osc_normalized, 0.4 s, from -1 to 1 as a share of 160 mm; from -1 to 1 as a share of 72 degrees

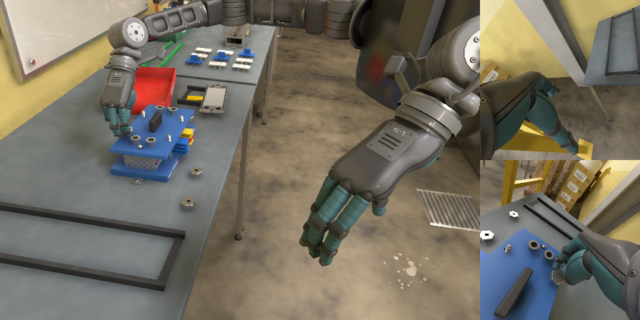R 598 -350 89, 0 1 -100, 65 76 1, 0, tips 11 58 114, 24 54 124, 7 61 127, -10 43 55. L 497 236 229, 0 0 -100, -100 0 0, 96, tips 15 12 123, 21 -106 124, 4 -106 125, -12 -107 122. Base. Camera 792 432 533, -46 -69 -56, -85 53 5

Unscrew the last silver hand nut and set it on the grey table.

[0.001, -0.002, 0.003, 0.000, -0.003, 0.489, 1.00, -0.001, -0.017, 0.011, 0.004, 0.014, 0.007, 0.003, 0.007, 0.008, 0.000, 0.000, 0.007, 0.000, 0.000, 0.000, 0.000, 0.000, 0.000, -1.00, 0.000, 0.000, 0.000, 0.000, 0.000, 0.000, 0.000, 0.000, 0.000, 0.000, 0.000, 0.000, 0.000, 0.000, 0.000]
